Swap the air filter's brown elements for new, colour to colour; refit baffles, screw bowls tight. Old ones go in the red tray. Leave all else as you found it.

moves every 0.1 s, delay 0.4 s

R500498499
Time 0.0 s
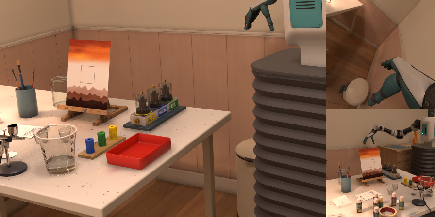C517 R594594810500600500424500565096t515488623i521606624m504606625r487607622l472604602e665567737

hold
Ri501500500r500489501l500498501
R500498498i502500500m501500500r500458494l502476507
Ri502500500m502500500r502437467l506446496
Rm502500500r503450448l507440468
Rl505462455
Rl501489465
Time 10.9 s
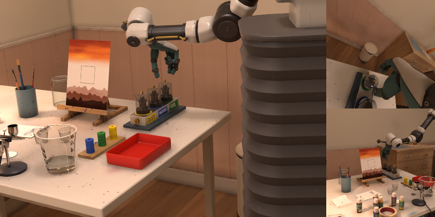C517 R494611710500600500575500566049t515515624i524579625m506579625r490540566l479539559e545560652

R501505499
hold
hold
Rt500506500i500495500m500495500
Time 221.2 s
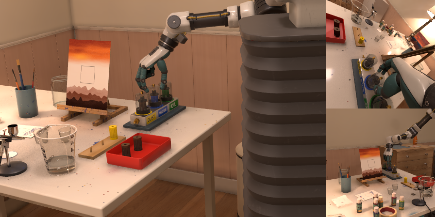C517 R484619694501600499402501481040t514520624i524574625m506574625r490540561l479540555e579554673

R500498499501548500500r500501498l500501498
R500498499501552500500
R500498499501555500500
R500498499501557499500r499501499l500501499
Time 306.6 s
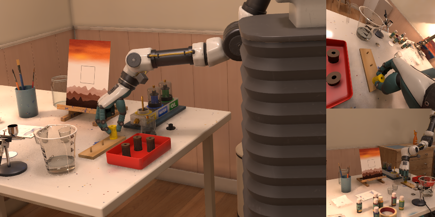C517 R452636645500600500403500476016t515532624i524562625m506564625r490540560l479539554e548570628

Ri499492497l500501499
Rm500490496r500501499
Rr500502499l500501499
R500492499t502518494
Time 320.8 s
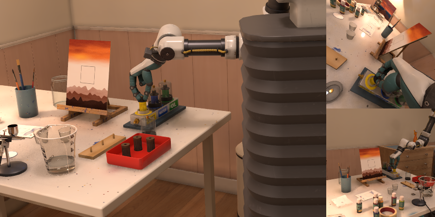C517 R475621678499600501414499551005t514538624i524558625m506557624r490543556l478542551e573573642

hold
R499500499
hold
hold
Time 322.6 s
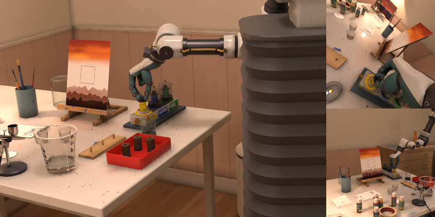C517 R474621678500600500414500551010t514534624i524559625m506559624r490543556l478542551e572573643

R503496480500481500500l501499504
R504501474500481500500r500501503
R505504470500481500500r500500502
R505506468500481500500
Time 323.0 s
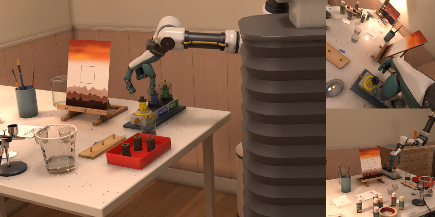C517 R475615677500600500408500540057t515511624i524583626m506583625r490541561l478540555e574571647

R505507468500481500500r500499501
R505507469500481500500r500499501
R505507471499481500500
R504506475499481500500
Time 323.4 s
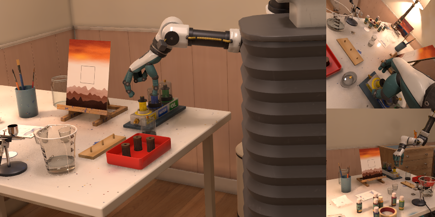C517 R476616666500600500401500513060t515509624i524584626m506584625r490541564l479539559e577572645

R503504481500482500500
R502501490500489500500
hold
hold
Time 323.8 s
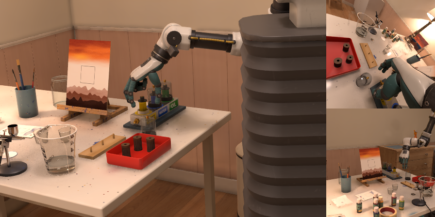C517 R477619653500600500401500484060t515509624i524584626m506584625r490540566l479539559e578574640

R500498499500500500500
R500500499
R500507499
R501514500
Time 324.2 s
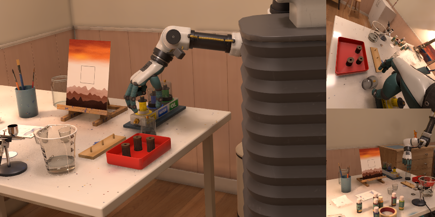C517 R478621648500600500405500468060t515509624i524584626m506584625r490540566l479539559e577574640

R501517500
R501517499
R500515499
R500511499
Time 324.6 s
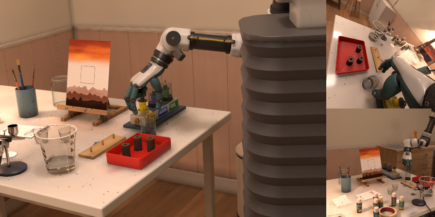C517 R478624649500600500405500468060t515509624i524584626m506584625r490540566l479539559e577574639

R500505499
hold
hold
Rt500506500i500495500m500494500
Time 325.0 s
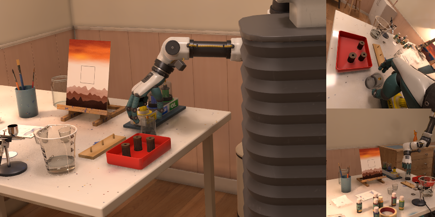C517 R478631649500600500405500468060t515509624i524584626m506584625r490540566l479539559e577574637

Rt500512500i500489500m500488500
Rt500512500i500488500m500488500
Rt500510500m500495500
Rt500499500i500499500m500499500
Rt501507499i499496499m500496499r500500499
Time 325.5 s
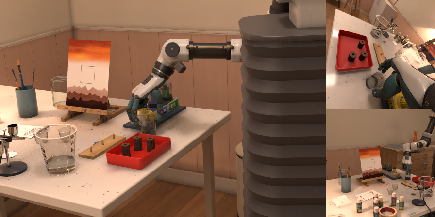C517 R478631649500600500405500468054t515512625i524582626m506580625r490540566l479539559e577575637

Rt501515496i499492498m500492497r500500497l500500498
Rt502521495i499490498m500490497l501500497
Rr500500497
Rt501521496i498489498m500490498r500500497l501501497
Rm500490497r500500497
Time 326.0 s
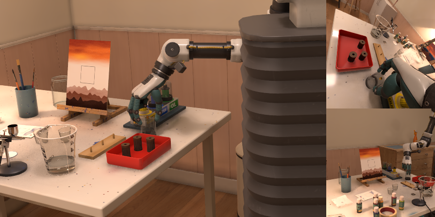C517 R478631649500600500405500468042t515517625i524574626m506574626r490540566l479539559e577575637

Rr500500497l500500498
Rr500500497l500500498
R500497499500499500500
R500487499500494500500
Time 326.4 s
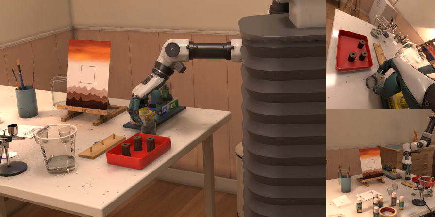C517 R478631649500600500405500468040t515519624i524573625m506573625r490540562l479539556e577575637

R499475501500488500500r499501498l500501499
R498463509500485500500
R497455517500485500500
R495455526500485500500r500502499l500501499
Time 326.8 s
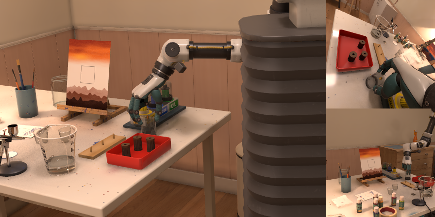C517 R478631648500600500406500467040t515519624i524573625m506573625r491540558l479539553e577574637

R493458534500485499500
R492464540500485499500
R492469542500485500500
R493479537499485500500
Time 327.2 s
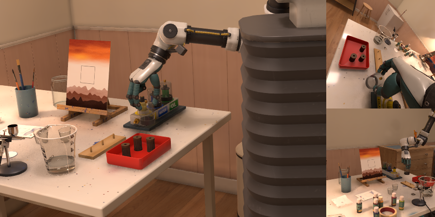C517 R478615654500600500415500447040t515519624i524573625m506573625r490541557l479541552e574568654

R494489530499486500500
R497502518500486500500
R499510507501486500500
R500508500501491500500
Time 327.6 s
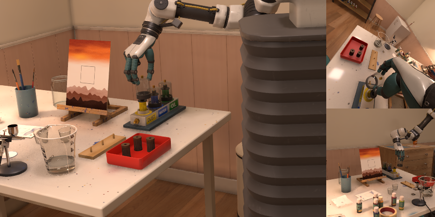C517 R475602669500600500427500431040t515519624i524573625m506573625r490543556l478541551e568558667

R500502499
hold
hold
R502507499500494500500
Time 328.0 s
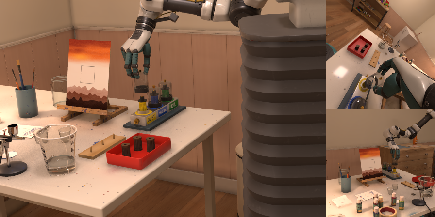C517 R474602678500600500443500418040t515519624i524573625m506573625r490543556l478541551e558554670

R502517498500488500500
R501521498500486500500
R500521499500485500500
R500519499500485500500
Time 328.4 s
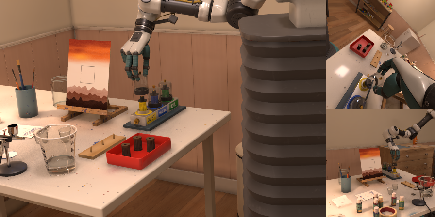C517 R474603678500600500446500416040t515519624i524573625m506573625r490543556l478541551e557554669

R501516498500486500500
R502512499501486500500
R501507499501486500500
R501502498500491500500
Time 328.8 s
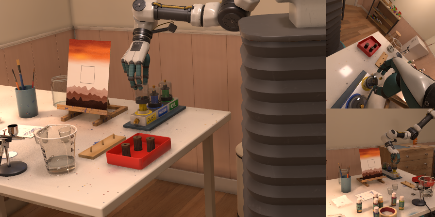C517 R474612678500600500463500407040t515519624i524573625m506573625r490543556l478541551e549554664

hold
Rt499521495i499490498
hold
R502500499501503500500
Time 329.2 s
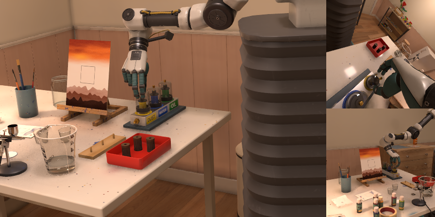C517 R474618678500600500483500401040t515519624i524573625m506573625r490543556l478541551e538551660

R501500500501518500500
R500500500501535500500
R501500500500545500500
R501500500500548501500
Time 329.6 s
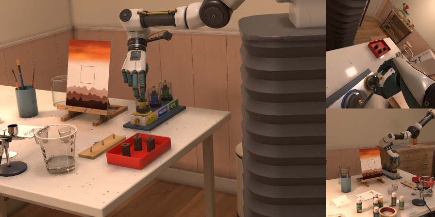C517 R474618678500600500485500401039t515519624i524573625m506573625r490543556l478541551e538551660

R500500500500549501500
R500500500500547500500
R500500500500546500500
R500500500500546501500
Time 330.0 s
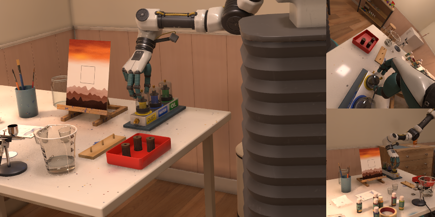C517 R474618678501600500432501426039t514519624i524573625m506573625r490543556l478541551e559559664

R501500500501545501500
R501500500501546500500
R501500500500548500500
R501500500501550500500
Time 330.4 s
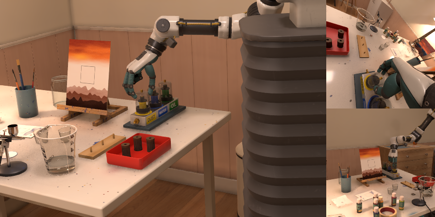C517 R474618678501600500403501477039t514519624i524573625m506573625r490543556l478541551e571563662

R502500500501553499500t502520496
R502500500501555499500
R502500500501554500500
R502500499501555500500
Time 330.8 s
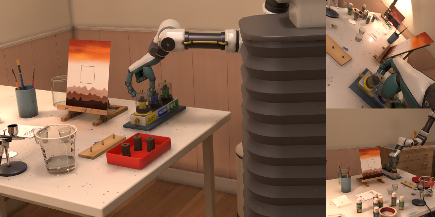C517 R474619678500600499410500543039t514519624i524573625m506573625r490543556l478541551e574570648

R502500499500555500500
R502500499500555499500
R502500499500555499500
R502500499501555499500
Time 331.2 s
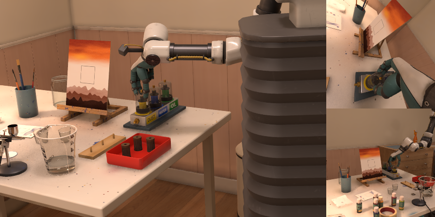C517 R474619678500600500466500594040t515519624i524573625m506573625r490543556l478541551e562574633

R502500498501554500500
R502499498500544500500
R502499499500523499500
hold
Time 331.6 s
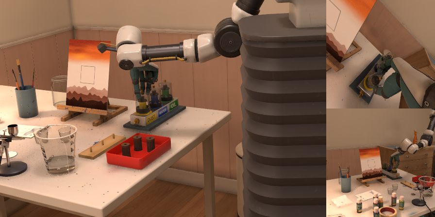C517 R474619678500600500544500590040t515519624i524573625m506573625r490543556l478541551e542567628

R503499498500501500500
hold
hold
R502499499499499500500t500512498i499494499m500495499
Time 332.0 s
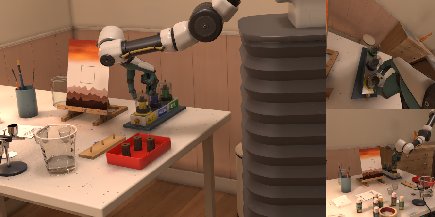C517 R474619678501600501582499557040t515519624i524573625m506573625r490543556l478541551e525556631

R502498499499497500500t500501500i500499500m500499500
R502498499500493500500t500498500i500502500m500502500
R501498498500487500500t499497500i500504500m500504500
R500499499500471501500m500504500
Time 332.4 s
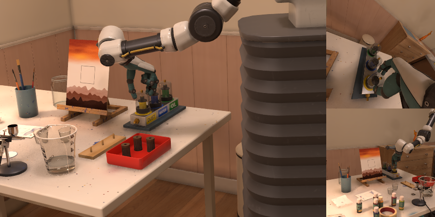C517 R474619678500600500582500557040t516518624i524573625m506573625r490543556l478541551e526556631

R500498499500456501500
R501498499500450500500i500502500r500499502l500499501
R501498500500448500500m500501500r500497503l500499503
R501498500500448501500t500501500r500498506l501497504
